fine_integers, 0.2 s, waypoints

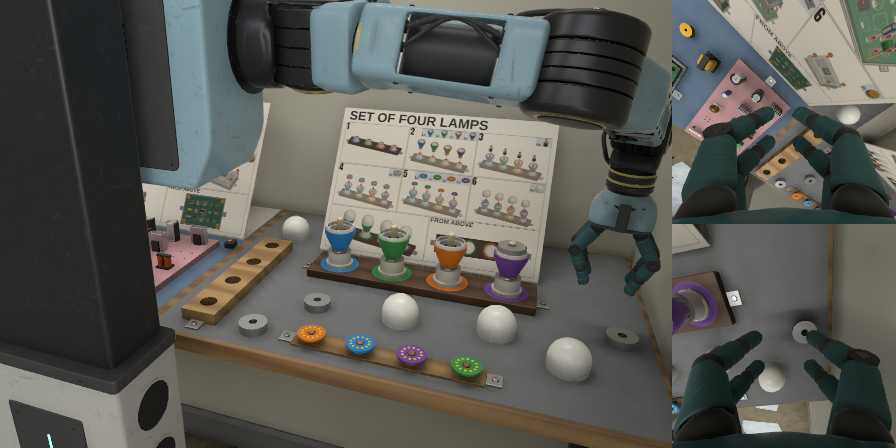R 295 -610 100, 0 2 -100, -14 -99 -2, 45, tips 19 -31 131, 19 31 131, -19 31 131, -19 -31 131. L 398 147 203, 1 0 -100, 70 -71 0, 19, tips 19 18 131, 19 -18 131, -19 -18 131, -19 18 131. Base. Camera -517 -469 469, 87 31 -38, 33 -94 1
29496,-60998,9985,-31182,2257,20,4538,1858,-3052,13130,1857,3106,13110,-1857,3097,13080,-1857,-3060,13067,39777,14692,20272,29054,11946,101,1943,1856,1781,13136,1857,-1782,13079,-1857,-1767,13109,-1857,1785,13079,0,0,0

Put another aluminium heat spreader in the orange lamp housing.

28131,-64281,7574,-31404,76,-86,4576,1858,-3073,13132,1857,3141,13114,-1857,3130,13084,-1857,-3092,13071,39769,14699,20269,29049,11941,103,1919,1856,1777,13139,1857,-1760,13071,-1857,-1794,13047,-1857,1791,13075,-16,-15,0
